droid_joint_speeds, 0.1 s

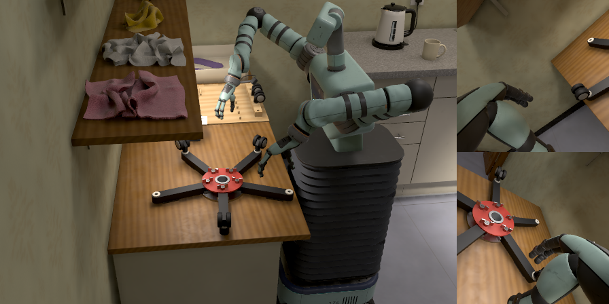R joints 116 72 -105 128 85 -43 58, 448 -102 202, 0 0 -100, 71 70 0, 60, tips 13 3 104, 20 76 105, 5 76 105. L joints 63 142 -57 125 -82 51 -172, 360 470 311, 0 0 -100, -98 -18 0, 81, tips 13 10 103, 18 -89 104, 3 -90 105. Torso joints 213. Base. Camera 629 1634 1123, -9 -84 -54, -99 11 0

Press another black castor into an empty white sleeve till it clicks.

[0.00, 0.00, 0.01, 0.00, 0.00, -0.01, 0.01, 0.26, 0.000, 0.000, 0.000, 0.000, 0.000, 0.000, 0.000, 0.000, 0.000, 0.00, 0.00, -0.01, 0.00, 0.00, 0.00, -0.01, 0.00, 0.000, 0.000, 0.000, 0.000, 0.000, 0.000, 0.000, 0.000, 0.000, 0.000, 0.000, 0.000, 0.00]
